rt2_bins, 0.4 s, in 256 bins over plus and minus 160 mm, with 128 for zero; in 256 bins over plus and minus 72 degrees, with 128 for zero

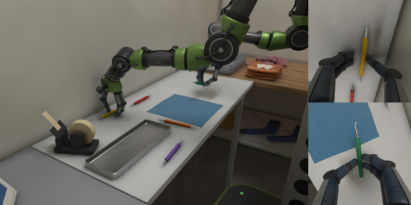R 385 -29 76, 31 26 -91, 94 -24 25, 7, tips 0 -12 145, 12 12 146, -12 13 146. L 579 375 17, 0 0 -100, 100 6 0, 27, tips 0 24 145, 12 -21 146, -12 -21 146. Base. Camera -139 1041 470, 56 -73 -39, -79 -61 1

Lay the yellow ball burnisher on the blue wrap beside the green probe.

0 128 135 124 143 153 80 255 128 127 128 128 127 127 128 128 128 129 127 128 128 128 128 227 128 124 128 128 132 128 128 132 128 128 128 128
